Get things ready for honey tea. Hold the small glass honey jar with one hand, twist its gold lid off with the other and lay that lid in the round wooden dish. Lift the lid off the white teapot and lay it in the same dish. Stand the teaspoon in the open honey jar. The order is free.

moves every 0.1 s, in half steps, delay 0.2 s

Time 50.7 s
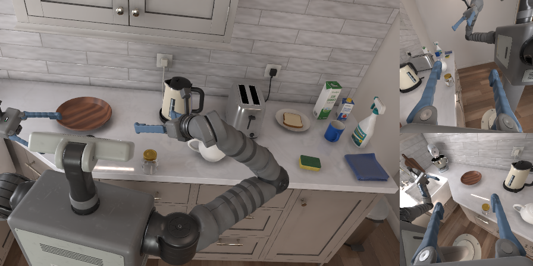C542 R483669445440550562575508566124e582694416 L398698451599507488486530406124e339767421

hold
R502510505500496500500 L510506502500504506500
R505524515500490500496 L526514506499512514500
R508546529503484499500 L551528512502522529500
R512564541503476499493 L577540518503534540500
R513582548503472499500 L595552525508542550500e467400593
R516594556504470500496 L607560530512548556500e485382619
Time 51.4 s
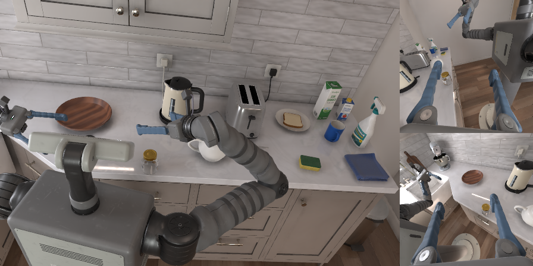C542 R484675449435550558570507571117e584703415 L404701452596519478473528408124e335761426

R518604559504468500500 L611564535519550561500e513374634
R517610561504468500497 L612566538523550561500
R518614559504470500500 L612566542531550558500
R516616558504474501500 L611564546536550555500
R515618555506476502500e488586454 L611562551542552551500
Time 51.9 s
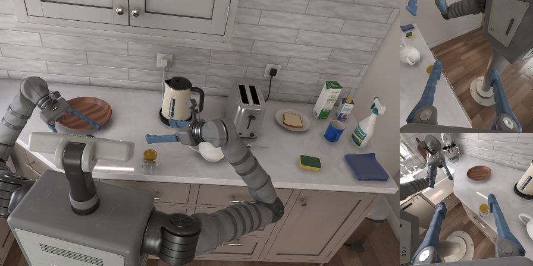C542 R487692459425549545554505584110e585722408 L424712458572552455438520425124e336743446

R513620555506478502495e484580459 L612560555545552548500
R512620552506482502500e482572463 L612560560549552543500
R512622550506484502500e484562465 L613558562554554539500
R511622548506488502500e483556467 L614558565558554534500
R509620547506488502496e481552473 L617556568560554528500
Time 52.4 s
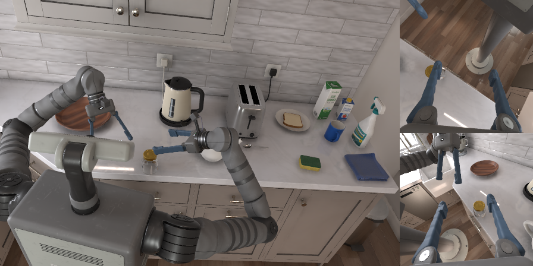C542 R489715470418546534540503592105e583739399 L445724468532583455410511457124e356717469

R509614542504490501500e479546477 L614556571559554524500
R508608540504492501500 L612552570559552519464
R508594533504494501500 L599544565553546513500
R504576527 L581534551545538507500
R503552519502498501500 L557522536531526504500
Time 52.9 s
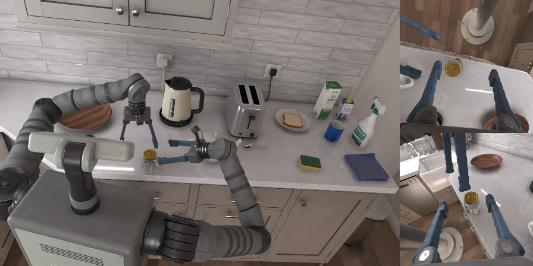C542 R491738479415544529532501595101e579749394 L467735481503598483400503495124e384696477

L533512520517516500500
hold
hold
hold
R500500500
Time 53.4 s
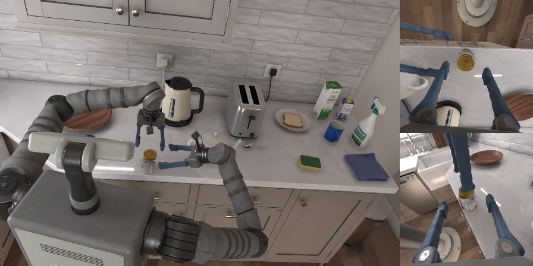C542 R492746481414543528531500595101e577752393 L476739487500600499400500510088e395692477

hold
hold
R483516506500500500497 L501514498
R465534512500500500493 L501530498500500500497
R442558520 L500542500e499536502
R428574525500500500491 L500548500500500500494
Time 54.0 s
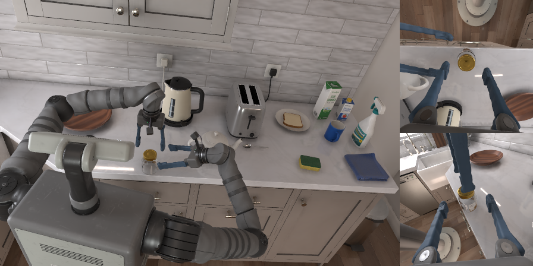C542 R491747482414543528531500595101e577752393 L476740487500600500401500510088e395692477

R425576526 L502548501
R430570524500500500488 L502546501
R441556518 L500542500
R454542514 L501536498
R468526509 L500526500
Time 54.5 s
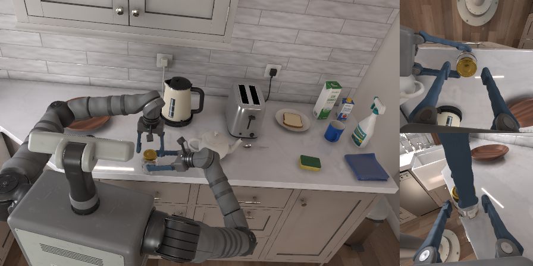C542 R477762487414543527531500595080e567760398 L476749487500600500401500510082e395700477

R483514504 L500516500
L500506500500500500497
R499502502500500500470 L500502500500500500460
L500500500500500500460
R500500500 L500500500500500500460
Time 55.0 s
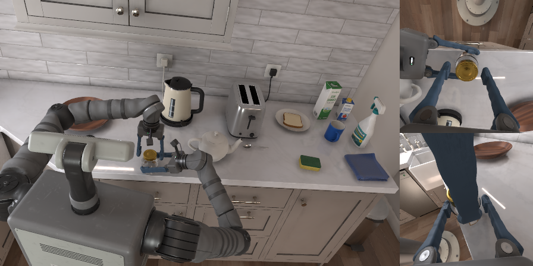C542 R473765488414543528531500595080e565762399 L476753487500600500401500510082e395702477

L500500500500500500465
hold
hold
hold
hold
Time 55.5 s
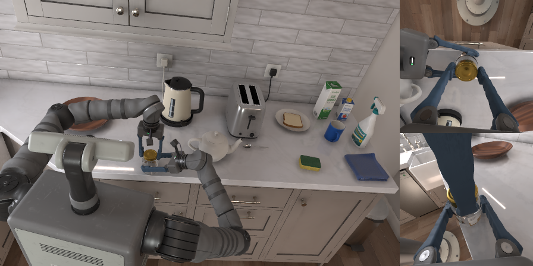C542 R473765488414543528531500595066e565762399 L476753487500600500401500511058e395702477

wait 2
L500500500500486500500
L500500500500470500500
L500500500500446500500e504518500
L499498502500422500500
L500498500500392500500e503518499
L500498500500372500500e503510499
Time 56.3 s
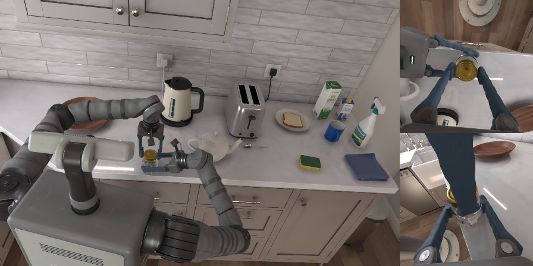C542 R473765488413543524527500596066e565762400 L476753487500600500400500497058e395703477

R501500503 L499498502500356500500e502504501
L500498500500350500500e500502500
L498498499500350500500e500496500
L500498500500352500500
L498498499500352500500e502500501
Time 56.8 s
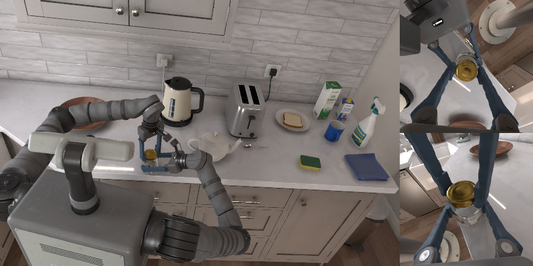C542 R473765488414543527530501595066e565762399 L476753487500600500431500428057e395705477

L499498497498352499500e500498500
L499498497497352501500e500492500
L499498497498354499500e502498501
L499498497498354499500e502498501
L499498497498354499500e500498500
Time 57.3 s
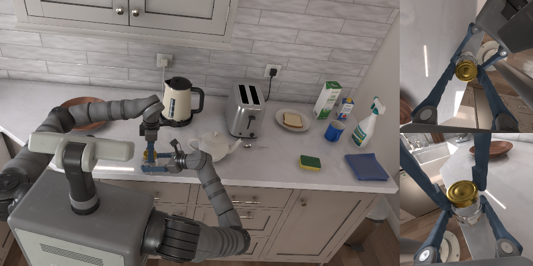C542 R473765488414543527530501595066e565762399 L476753487500600501533501406057e395705477

L501498498498352499500e500498500
L501498498498352499500e502498501
L501498496498352499500e502500501
L501498496498352499500e500502500
L501498496498352499500e500502500
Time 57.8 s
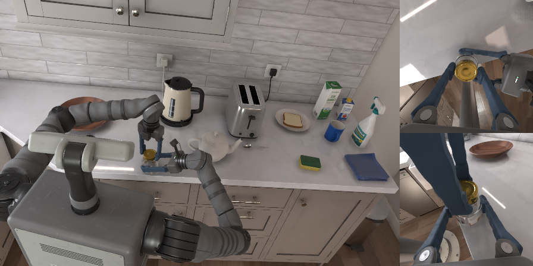C542 R473765488414543527531500595066e565762399 L476752487500600501597501477057e395704477

L501498496499354497500e498500499
L501498496499354497500e498504499
L501498496499354497500e498504499
L501498496499352497500e498502499
L501498498499356497500e498500499
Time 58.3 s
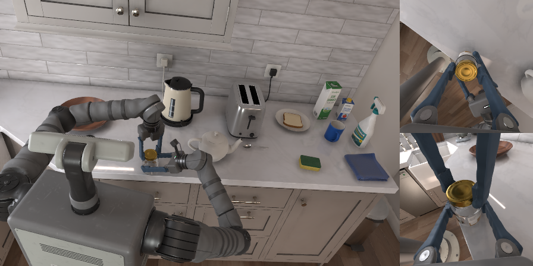C542 R473765488414543528531500595066e565762399 L476752487499600501579500562057e396704477

L501498498499374497500e498498499
L501496498498398499500
L501492498500434500500
L501488498
L501490498
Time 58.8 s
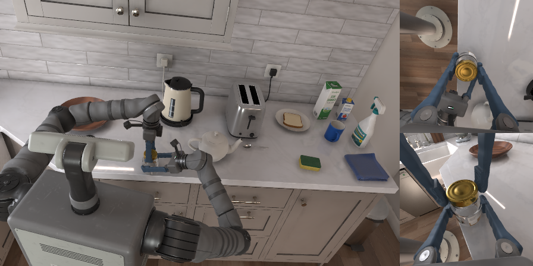C542 R473765488414543528531500595066e565762399 L476752487500600500500500600057e395704477

L500494500500496500500
hold
hold
hold
L499476502
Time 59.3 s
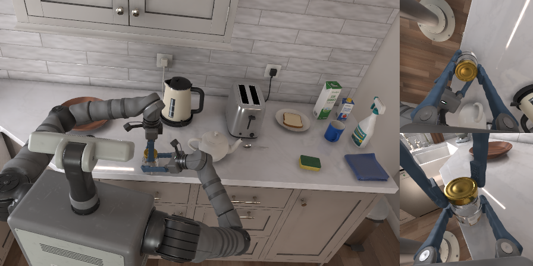C542 R473765488414543528531500595066e565762399 L476750487500600500484500599057e396704477

L491454507500506500500
L462452530500526500500
L428470557500548500500
L395496585500568500500
L378514600498580499500
L369524607500584500500
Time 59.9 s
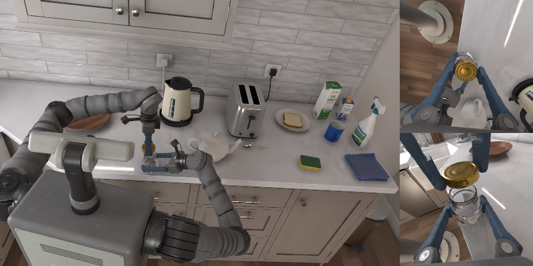C542 R473765488414543528531500595066e565762399 L470744492500600500499500600057e388697477

L366528610500588500500
L364526609503588499500
L364526609503590499500
L364524609502590501500
L364522609502590501500
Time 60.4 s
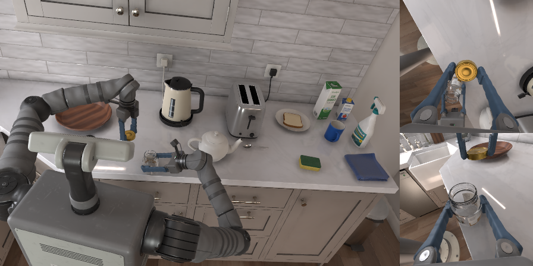C542 R473765488414543528531500595066e565762399 L447748511500600499549501587057e373694476

L363520611502590501500
L361518611502592501500
L361516611502592501500
L362516609502592501500
L365520606502588501500
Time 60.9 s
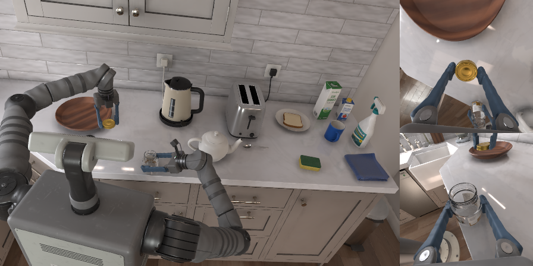C542 R473765488414543528531500595066e565762399 L421753533500600499590500544057e363692473

L375524599504582501500
L406536574504564501500
L440546549504542501500
L471542523
L489528511502510501500
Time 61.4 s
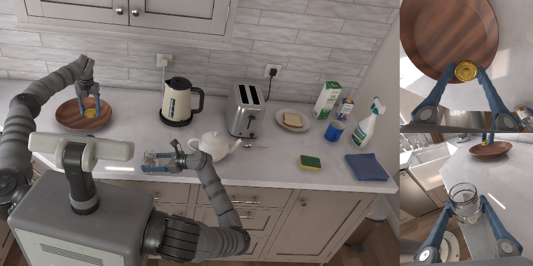C542 R473765488414543528531500595066e565762399 L395757553500600499599499488057e368692474

hold
hold
hold
hold
L502514501
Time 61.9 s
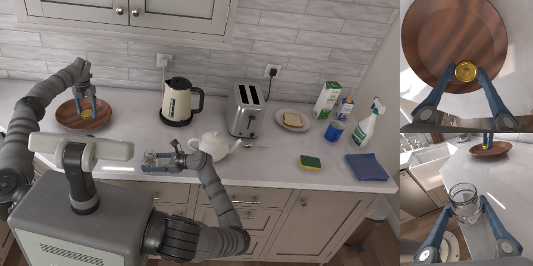C542 R473765488414543528531500595066e565762399 L391762556500600500598500478057e370695475

L502530501
L502542501
L502544501
L502540501
R500500500500500500526 L500534500500500500521
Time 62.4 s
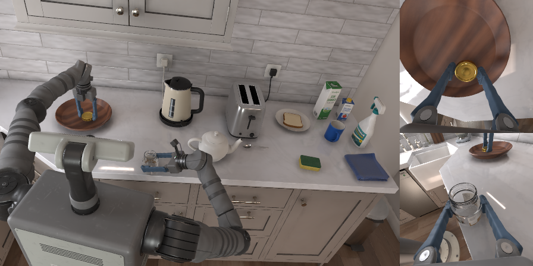C542 R473765488414543528531500595066e565762399 L392767556500600500598500478057e370697475

hold
hold
L500504500
hold
hold
